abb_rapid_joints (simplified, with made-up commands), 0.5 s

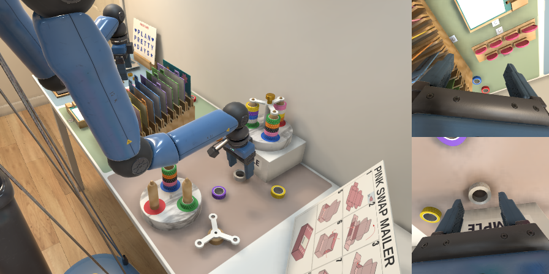R joints 8 4 89 0 -82 -1, 506 -275 901, 20 -3 -98, 12 99 0, 66. L joints 15 15 103 0 -113 -60, 511 332 1049, 9 2 -100, 70 71 8, 94. Torso joints 832. Base. Camera -135 -709 1573, 60 55 -58, 68 -73 1
T_ROB_R: MoveAbsJ [8.1,4.5,89.0,0.2,-81.7,-1.1], v10, fine, tool0;
T_ROB_R: g_MoveTo 65.7;
T_ROB_L: MoveAbsJ [15.0,14.9,103.1,-0.1,-112.9,-60.0], v10, fine, tool0;
T_ROB_L: g_MoveTo 94.0;
Set_torso [831.8];
Set_base [0.0,0.0,0.0];

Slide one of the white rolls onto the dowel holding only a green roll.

T_ROB_R: MoveAbsJ [8.1,4.6,85.8,0.2,-78.5,-1.1], v40, fine, tool0;
T_ROB_R: g_MoveTo 55.7;
T_ROB_L: MoveAbsJ [15.0,14.9,103.2,-0.1,-112.9,-60.0], v10, fine, tool0;
Set_base [0.1,0.1,0.0];
